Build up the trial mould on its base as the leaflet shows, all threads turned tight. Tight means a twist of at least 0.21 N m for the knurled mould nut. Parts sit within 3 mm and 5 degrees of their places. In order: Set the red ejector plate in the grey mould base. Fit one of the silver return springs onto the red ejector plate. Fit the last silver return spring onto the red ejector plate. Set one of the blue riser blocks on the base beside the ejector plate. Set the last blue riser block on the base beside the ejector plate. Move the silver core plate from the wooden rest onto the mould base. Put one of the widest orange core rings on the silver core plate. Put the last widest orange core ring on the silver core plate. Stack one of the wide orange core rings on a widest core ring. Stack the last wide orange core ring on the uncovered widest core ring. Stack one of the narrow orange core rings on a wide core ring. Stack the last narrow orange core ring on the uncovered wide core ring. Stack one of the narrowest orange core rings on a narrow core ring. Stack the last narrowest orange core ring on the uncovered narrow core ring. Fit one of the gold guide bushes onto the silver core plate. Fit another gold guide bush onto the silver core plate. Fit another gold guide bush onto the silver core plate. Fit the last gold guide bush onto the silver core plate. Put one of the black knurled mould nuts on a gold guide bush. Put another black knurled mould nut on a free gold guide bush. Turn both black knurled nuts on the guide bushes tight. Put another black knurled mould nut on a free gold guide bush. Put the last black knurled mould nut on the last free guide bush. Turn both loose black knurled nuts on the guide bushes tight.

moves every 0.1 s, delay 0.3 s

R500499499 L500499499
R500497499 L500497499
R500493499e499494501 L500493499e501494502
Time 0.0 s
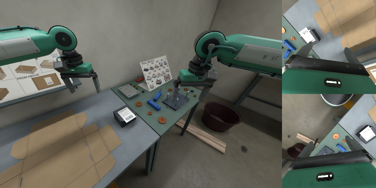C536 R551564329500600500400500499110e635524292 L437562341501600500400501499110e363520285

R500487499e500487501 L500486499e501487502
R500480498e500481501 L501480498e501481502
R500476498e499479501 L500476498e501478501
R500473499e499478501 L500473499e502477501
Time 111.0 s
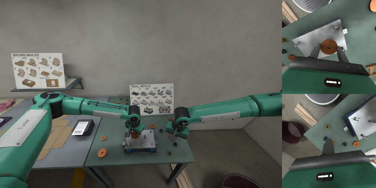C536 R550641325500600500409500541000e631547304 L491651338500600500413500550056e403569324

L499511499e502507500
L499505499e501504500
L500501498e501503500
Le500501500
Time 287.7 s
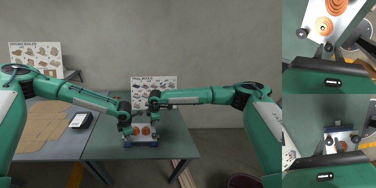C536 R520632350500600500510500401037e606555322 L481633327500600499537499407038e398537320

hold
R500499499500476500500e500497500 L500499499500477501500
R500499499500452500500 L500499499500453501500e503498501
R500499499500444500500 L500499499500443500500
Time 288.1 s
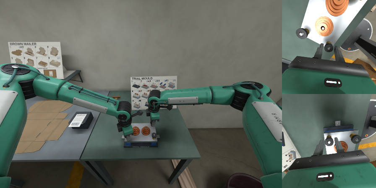C536 R520632350501600500510500400037e606555323 L482633327501600499537499407038e398537320

R500499499499443500500 L500499499500443500500e500497500
R500499499499443500500 L500500499500443500500
R500499499500443500500 L500500499501443501500e503497501
R500499499500443500500 L499500498500443501500
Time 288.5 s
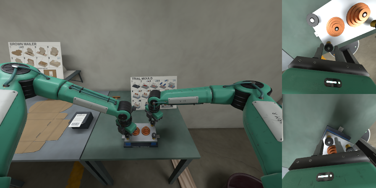C536 R520632350500600500577500436037e606554323 L481633327500600499591499459038e399536320

R500499499500443500500 L500499499500443500500e502497500
R500499499499443499500 L500499499500442500500
R500499499499442499500 L500499499500443501500e503498501
R500499499500442500500 L500499499500443501500
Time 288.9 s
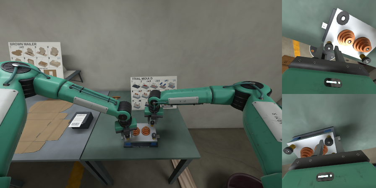C536 R520632350500600500599500515037e606555322 L481633327500600499591500542038e399535320

R500499499500443500500 L500499499501443500500e503496500
R500499499499443500500 L500499499501443500500
R500499499499443500500e498499501 L500499499500443500500e504496500
R500500499499443500500 L500499499500443500500
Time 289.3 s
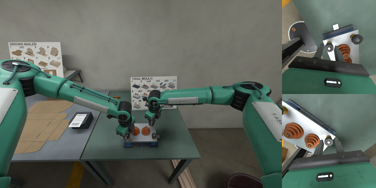C536 R520633350501600501553499585037e606555322 L481634327500600499527501596038e400533320

R500499499499443500500 L500499499500443501500e503495500
R500499499500443500500 L500499499500443500500
R500499499500443500500 L500499499500442500500e503496500
R500499499499443500500 L500499499500442500500
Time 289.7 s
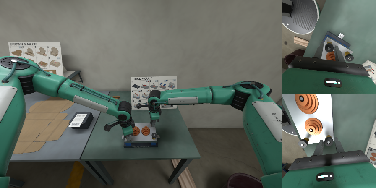C536 R520633350501600500470500595037e606554323 L481633327500600499445501584038e402531320

R500499499499443500500e498499501 L500499499500443500500e505495500
R500499499500443500500 L500500499500443500500
R499499499500447500463 L500499499500447501463
R500499499500466499500 L499499499500467501500e502496500
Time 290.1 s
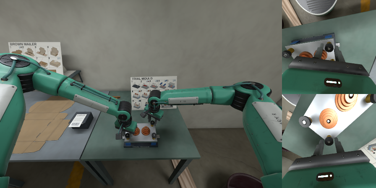C536 R520633350500600500408500540037e606554322 L482633327500600499401500513038e403528319

R500499499 L499499499500488500500
hold
hold
hold
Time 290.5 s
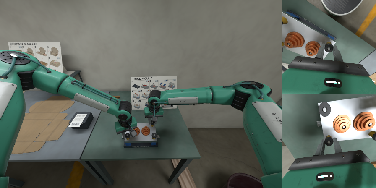C536 R520632350500600501401500490029e606555323 L481633327500600499407499462029e404527319

R501499499500524500500 L500499499500524500500
R501499499500548500500e498499501 L500499499500547499500e496507501
R500499499500557500500 L500499499500556499500
R500499499501557500500 L500499499500556499500
R500499499501557500500 L500499499500556499500e497505500
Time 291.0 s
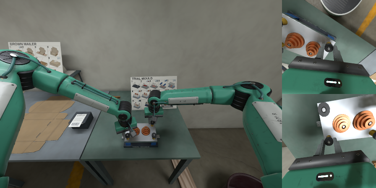C536 R520632350500600500401500513029e606554322 L481633327500600499401500485029e403528319

R500499499501557500500 L500499499500557499500
R500499499501557500500e498500501 L501499499500557500500
R500499499501558500500 L501499499500556500500
R500499499502558500500 L501499499500556499500
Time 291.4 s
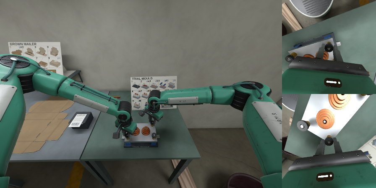C536 R520632350501600500445500584029e606555323 L481633327500600499423500564029e402530319

R500499499502557500500e499499500 L501499498500556499500e497506500
R500499499502557500500 L501499498500556499500
R500499500502557500500 L501499498500557500500e500506501
R500499500502557500500 L501499498499557500500
